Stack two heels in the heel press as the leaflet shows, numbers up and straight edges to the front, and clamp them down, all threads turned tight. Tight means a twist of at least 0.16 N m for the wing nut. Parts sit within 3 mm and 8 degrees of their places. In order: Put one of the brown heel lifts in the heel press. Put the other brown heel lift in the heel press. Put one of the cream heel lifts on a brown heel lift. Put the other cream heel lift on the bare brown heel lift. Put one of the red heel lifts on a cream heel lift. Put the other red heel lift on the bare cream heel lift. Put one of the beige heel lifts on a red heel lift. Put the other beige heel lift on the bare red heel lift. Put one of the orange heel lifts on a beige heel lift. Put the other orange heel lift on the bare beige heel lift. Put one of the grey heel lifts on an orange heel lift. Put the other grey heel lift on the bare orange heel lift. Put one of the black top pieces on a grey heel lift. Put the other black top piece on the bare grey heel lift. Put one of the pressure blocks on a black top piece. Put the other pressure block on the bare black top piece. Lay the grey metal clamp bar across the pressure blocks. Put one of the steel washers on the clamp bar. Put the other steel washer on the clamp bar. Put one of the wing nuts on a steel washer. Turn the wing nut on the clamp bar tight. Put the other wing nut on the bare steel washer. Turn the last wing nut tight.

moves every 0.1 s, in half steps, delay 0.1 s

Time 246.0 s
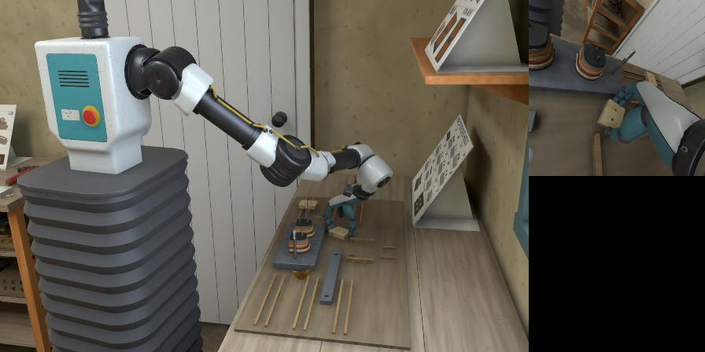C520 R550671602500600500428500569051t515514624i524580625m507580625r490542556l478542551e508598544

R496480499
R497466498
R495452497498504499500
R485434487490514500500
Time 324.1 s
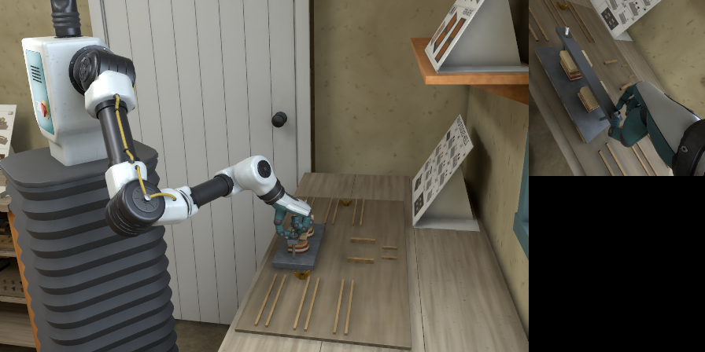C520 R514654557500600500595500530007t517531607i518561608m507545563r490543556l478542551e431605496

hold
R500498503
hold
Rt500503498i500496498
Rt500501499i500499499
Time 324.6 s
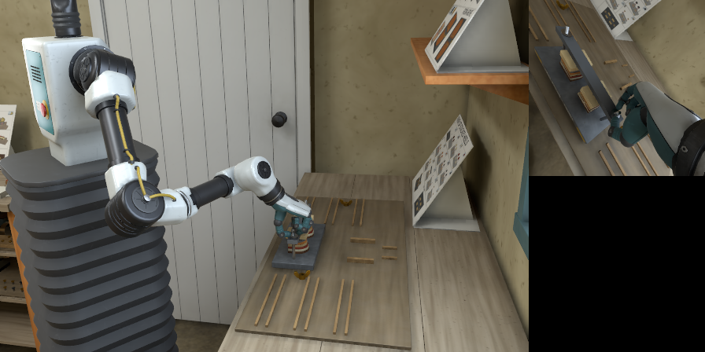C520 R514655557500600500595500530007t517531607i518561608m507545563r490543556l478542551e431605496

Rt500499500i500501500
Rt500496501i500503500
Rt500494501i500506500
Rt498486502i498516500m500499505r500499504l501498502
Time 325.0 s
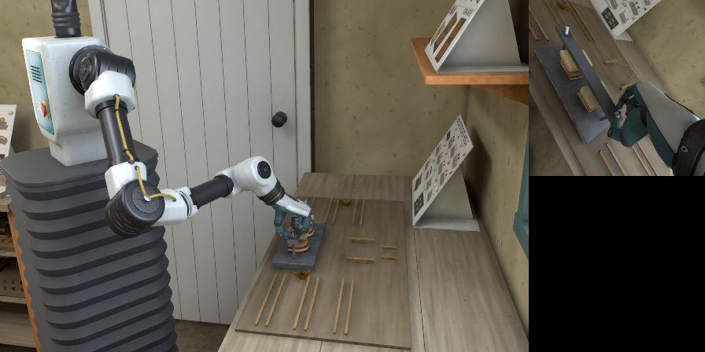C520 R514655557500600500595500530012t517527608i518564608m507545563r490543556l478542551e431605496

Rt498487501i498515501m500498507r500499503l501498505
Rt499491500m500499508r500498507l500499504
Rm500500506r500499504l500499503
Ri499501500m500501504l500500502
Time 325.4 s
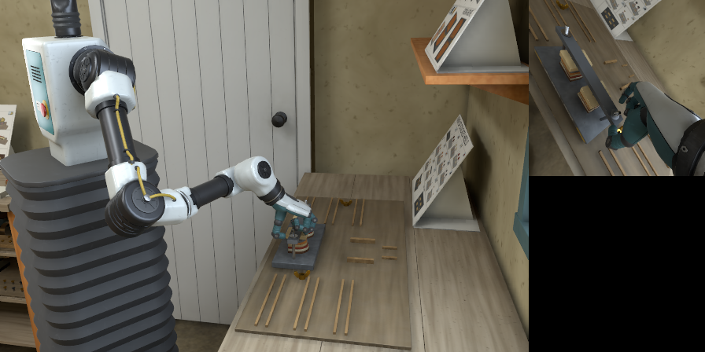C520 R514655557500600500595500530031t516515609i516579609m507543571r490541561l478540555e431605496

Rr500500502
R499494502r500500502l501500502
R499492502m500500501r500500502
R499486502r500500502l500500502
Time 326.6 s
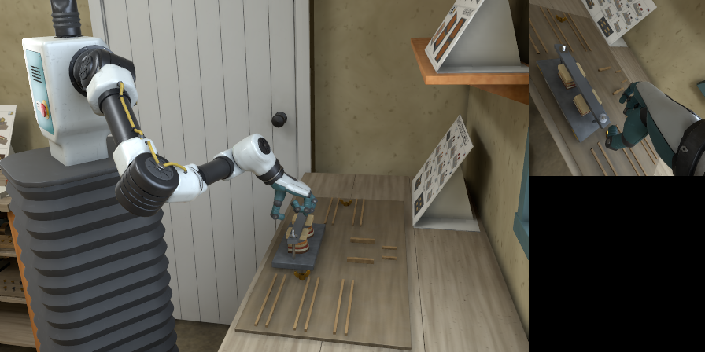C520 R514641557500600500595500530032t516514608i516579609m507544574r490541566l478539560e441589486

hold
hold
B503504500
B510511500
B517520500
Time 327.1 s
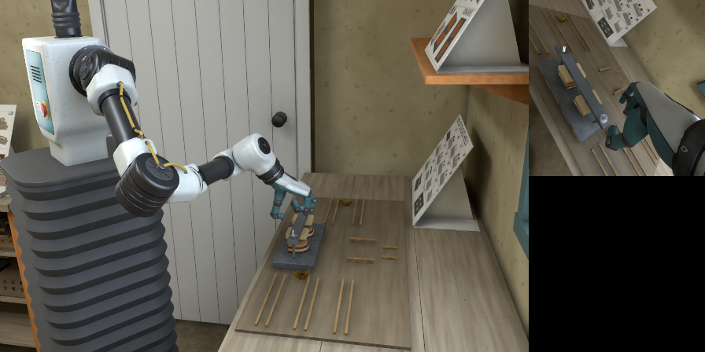C520 R514641558500600500595500530032t516514608i516579609m507544574r490541566l478539560e441589488

B523528500
B529535500
B535540500
B539545500
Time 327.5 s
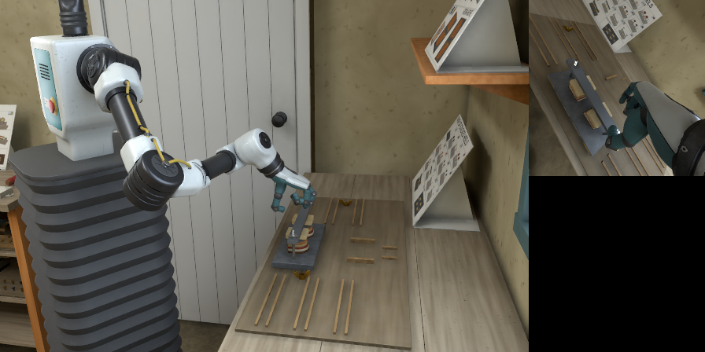C520 R515641575500600500595500530032t516514608i516579609m507544574r490541566l478539560e442590507

B542549501
B543551501
B544552500
B544552500
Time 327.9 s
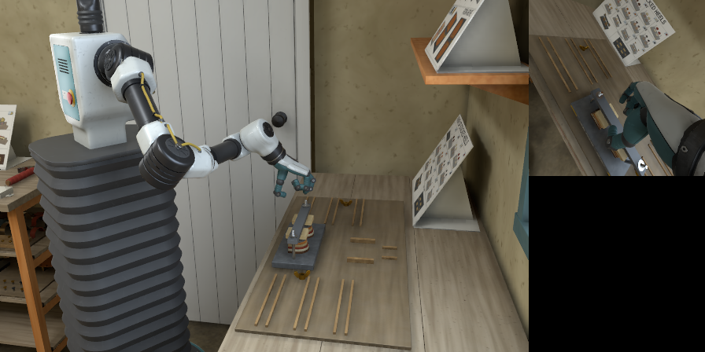C520 R517641603500600500595500530032t516514608i516579609m507544574r490541566l478539560e444589535

B543550500
B540547500
B536543500
B531537501
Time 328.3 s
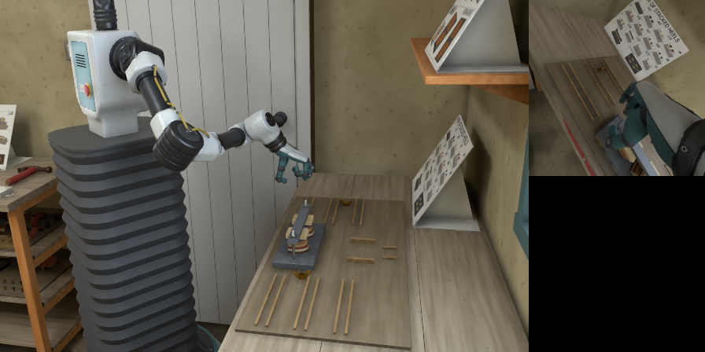C520 R518641628500600500595500530032t516514608i516579609m507544574r490541566l478539560e445589556

B527531501
B520523500
B514516500
B507508500
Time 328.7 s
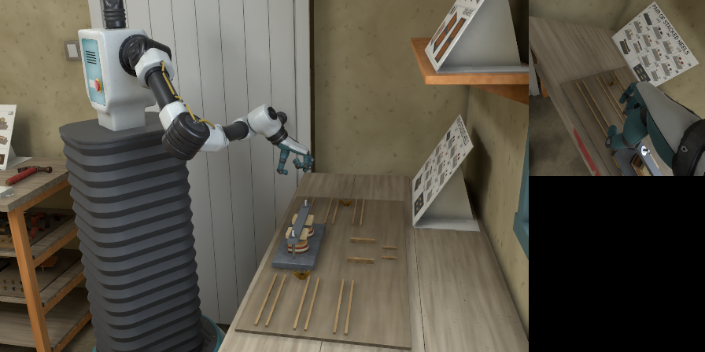C520 R520641646500600499595500530032t516514608i516579609m507544574r490541566l478539560e447588574

hold
hold
hold
hold
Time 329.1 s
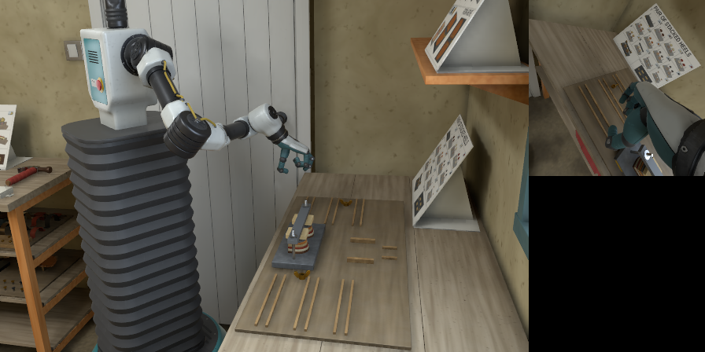C520 R520641648500600500595500530032t516514608i516579609m507544574r490541566l478539560e447589577

hold
hold
hold
hold
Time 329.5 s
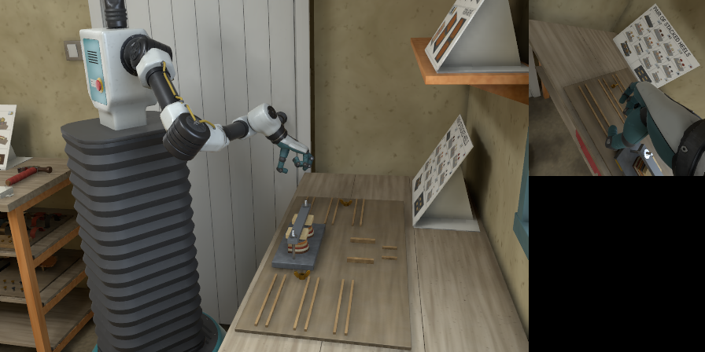C520 R520641649500600500595500530032t516514608i516579609m507544574r490541566l478539560e447589577

hold
hold
Ri500500501
Rt500497505i499504507
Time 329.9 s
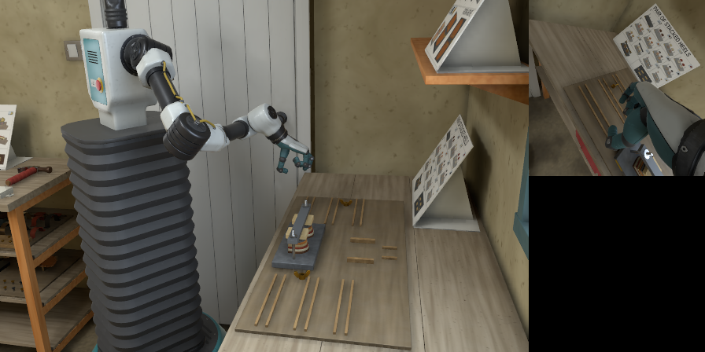C520 R520641648500600500595500530032t516514608i515579609m507544574r490541566l478539560e447589577

Rt502490512i499513513
Rt499481514i500521513
Rt498479509i501517508
Rt500484503i501511501
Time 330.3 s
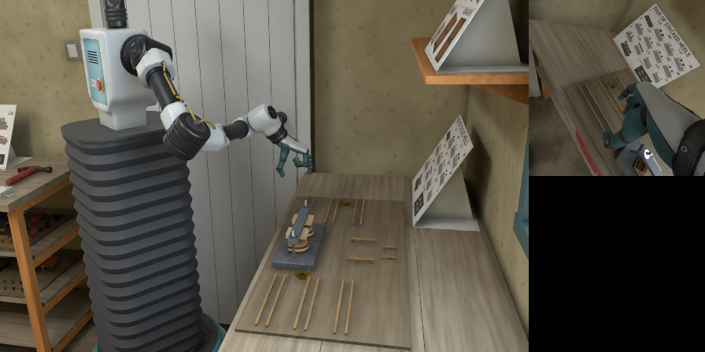C520 R520641648500600500595500530062t515496623i515601624m507544574r490541566l478539560e447589577

Rt501492500
Rt500497499
Ri500501500
hold
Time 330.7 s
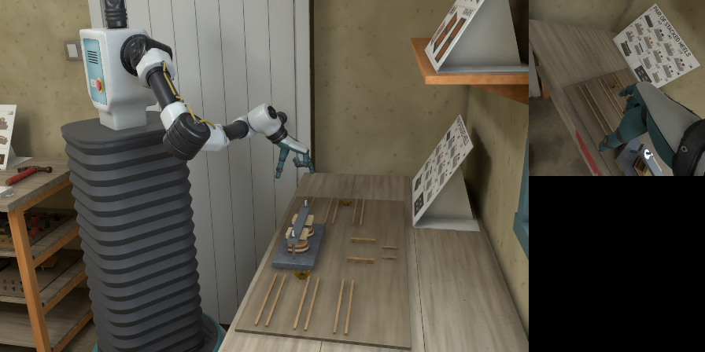C520 R520641648500600500595500530071t516488623i515605624m507544574r490541566l478539560e447589577

hold
hold
R520498507500510500500t500508502i500496501
R542498513500522500500t500519502i500489502
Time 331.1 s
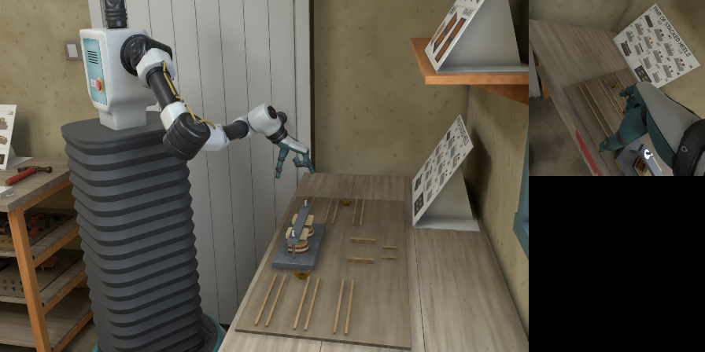C520 R521641648500600500596500528070t515489623i515604624m507544574r490541566l478539560e446592579

R567498520500532500500i500488501
R585498525498540499500t500512500i500487500
R601502530498550499500t500511500i500489500
R612508532498556499500t500507500i500488500
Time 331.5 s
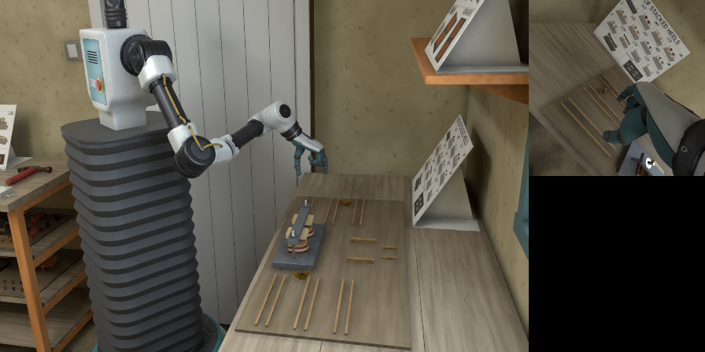C520 R535641652500600500600500505044t515507624i515589625m507544574r490541566l478539560e447610599

R607524531498554499500t500506500i500495500
R595542525498548499500i500495500
R571554518498538499500t500504500i500496500
R548560512500526497500t501512499i501488499m500500497r500500498l501500498
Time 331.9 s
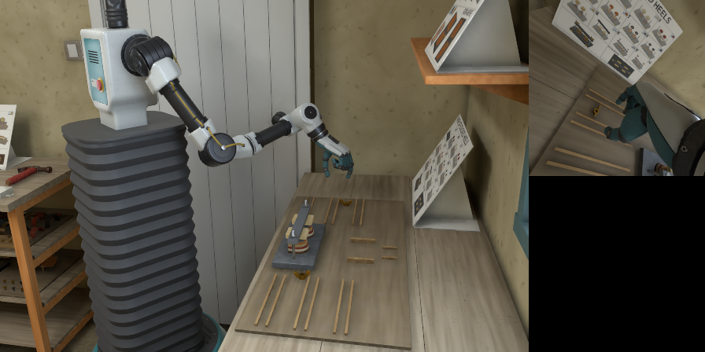C520 R558650659499600500594501466032t515515625i515580625m507544574r490541566l478539560e461614637

R527556504500516497500t500503500i500495500m499500500r500499500l501500500
R513544499t500496500i500503500m500500501r500500501
R503526500500504497500l500500501
hold
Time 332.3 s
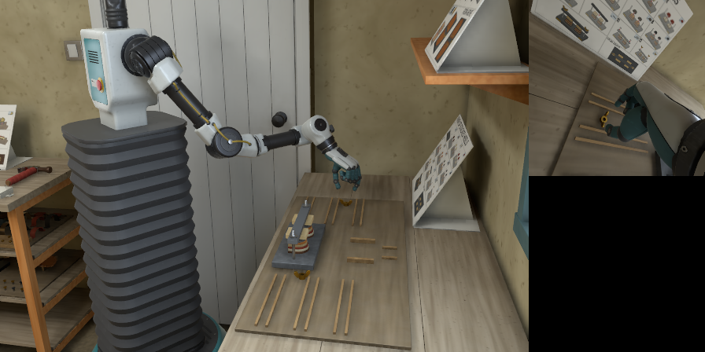C520 R562659659499600500591501459028t515517624i515577625m506544574r490540566l479539559e463612643

hold
R497498498
hold
hold
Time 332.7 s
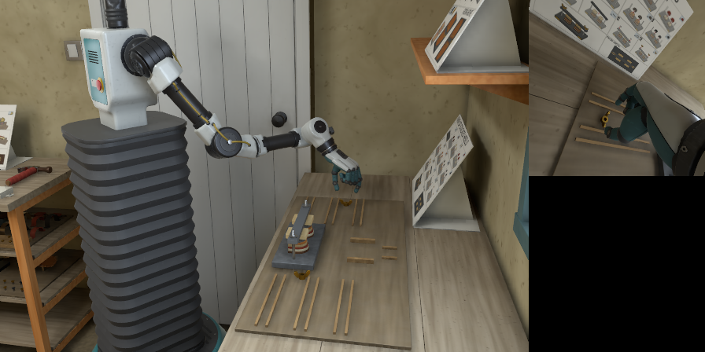C520 R562660659500600500591500459032t515514624i515579625m507544574r490540566l479539560e463612643

hold
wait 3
R497516500500492500500
R496536499500484500500
R496542499500488500500
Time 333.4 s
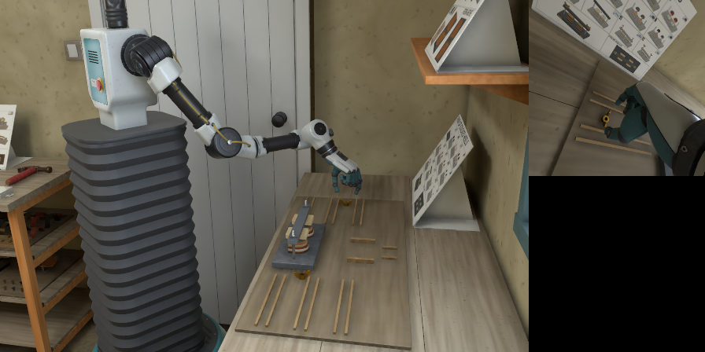C520 R562663659500600500593500462032t515514624i515579625m507544574r490540566l479539560e463613643

R497530500
R498518503
R497506500
R497500500
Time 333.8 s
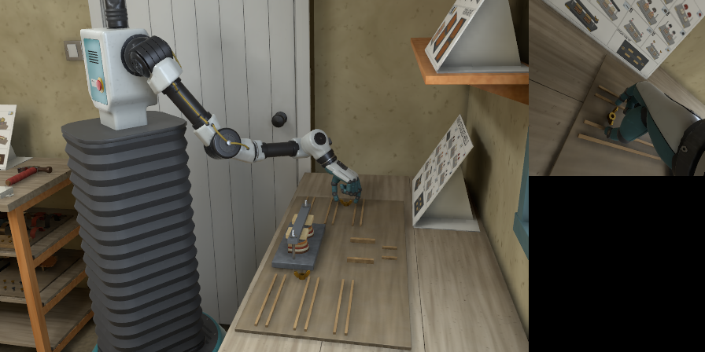C520 R562670659500600500594500465032t515514624i515579625m507544574r490540566l479539560e462613643

hold
hold
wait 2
R497494500
R496494499
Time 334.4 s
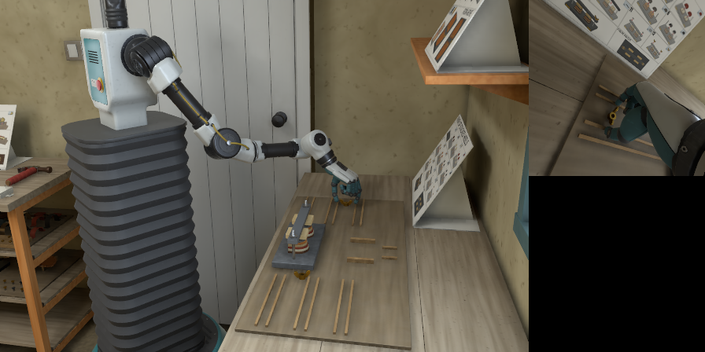C520 R562670659500600500594500465032t515514624i515579625m507544574r490540566l479539560e462613643

R496494499
hold
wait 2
Rt500506500i500495500
hold
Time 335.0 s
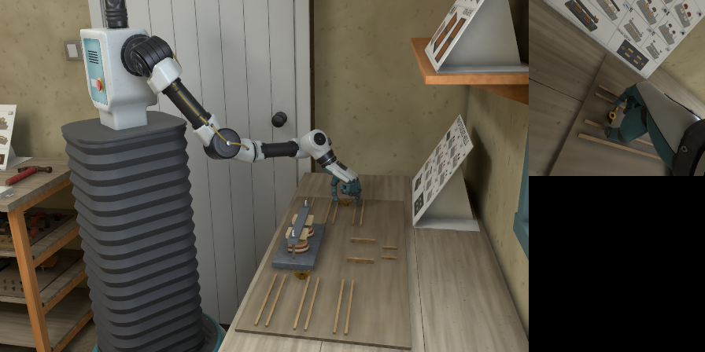C520 R562670659500600500594500465032t515514624i515579625m507544574r490540566l479539560e462613643

Rt500506500i500495500
Rt500504500i500495500
Rt500504500
Rt500502500i500497500m500500499
Rt500507499i500494499m500500497r500500497l500500498
Rt501508498i501492498l501500497
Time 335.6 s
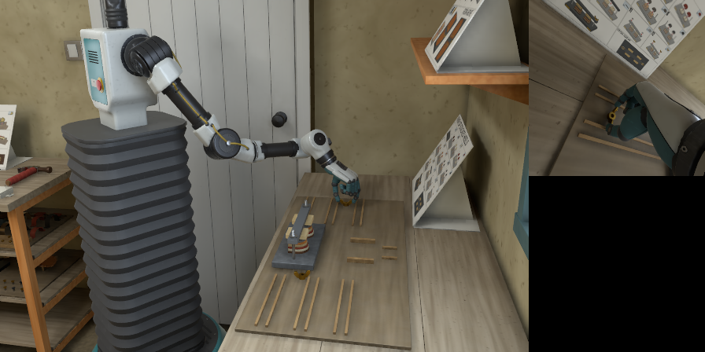C520 R562669659500600500594500465023t515520625i515573626m507544574r490540566l479539560e462613643

Rt500510498i501490498m500500497r500500497
Rm500500497r500500497l501501497
Rm500500497r500500497
Rm500500497r500500497l500500498
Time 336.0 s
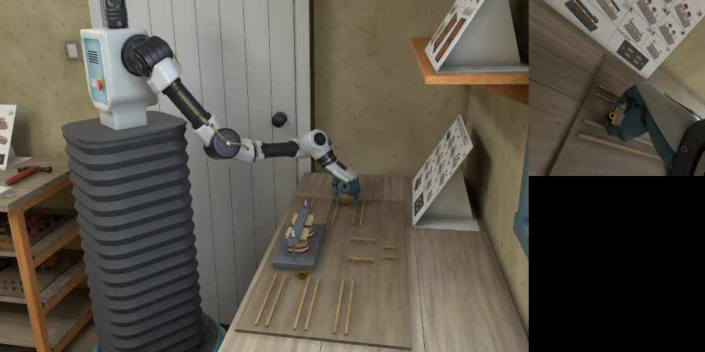C520 R562670659500600500594500465022t515521624i515572625m507544570r490540562l479540556e462613643

Rm500500497r500500497l500500498
R497494500
R497492500m500500497r500501497l500501498
R497488500
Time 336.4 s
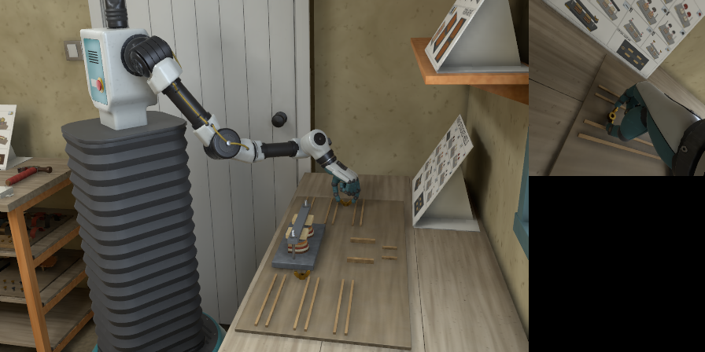C520 R562669659500600500594500465022t515521624i515572625m507544566r490540559l479540553e462613643

R497484500
R497476500m500501498r500501499l500501498
R498462499
R498446499
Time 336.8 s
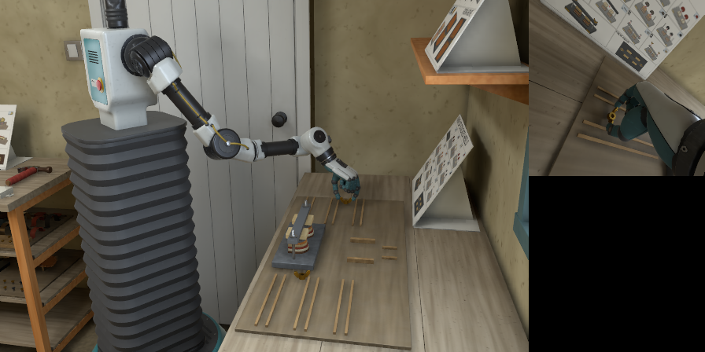C520 R562666659500600500594500465022t515521624i515572625m507544564r490542557l478541551e462613642

R497428500t501510499r499501499
R496426499
R497430500
R497452500
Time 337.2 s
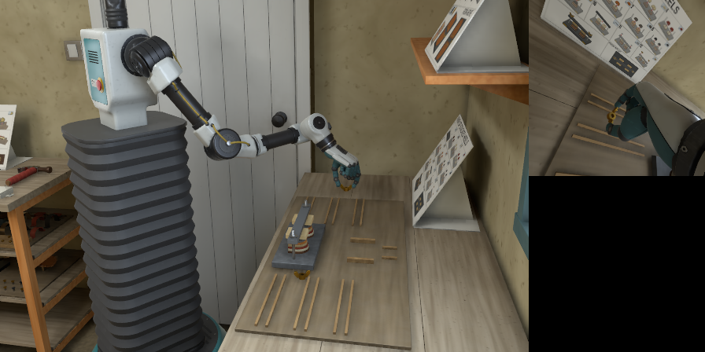C520 R562652659500600500594500465022t515521625i515572625m507545563r490542556l478542551e463612640

R497476500
hold
hold
hold
B500500497
